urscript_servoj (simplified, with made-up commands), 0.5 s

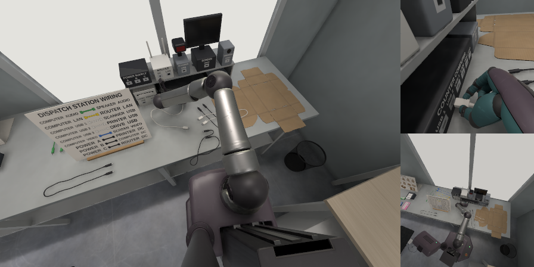R joints -6 76 46 72 68 -78 1, 699 204 41, 66 11 -74, 16 -99 0, 2, tips 14 35 123, 16 60 125, 7 45 63, -10 43 56, -22 42 51. Torso joints 685. Base. Head -6 61. Camera 7 147 753, 48 -5 -87, -11 -99 0
servoj([-0.1081, 1.3284, 0.7986, 1.2558, 1.1929, -1.3623, 0.0117])
rq_move(249)
set_thumb([0.014, 0.035, 0.123])
set_index([0.016, 0.060, 0.125])
set_middle([0.007, 0.045, 0.063])
set_ring([-0.010, 0.043, 0.056])
set_little([-0.022, 0.042, 0.051])
set_torso([0.685])
set_base([0.000, 0.000, 0.0000])
set_head([-0.1110, 1.0609])

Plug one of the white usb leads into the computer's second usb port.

servoj([-0.1193, 1.3441, 0.7972, 1.2088, 1.1929, -1.3502, -0.0137])
rq_move(255)
set_thumb([0.021, 0.066, 0.108])
set_index([0.023, 0.026, 0.107])
set_ring([-0.011, 0.043, 0.056])
set_little([-0.021, 0.042, 0.051])
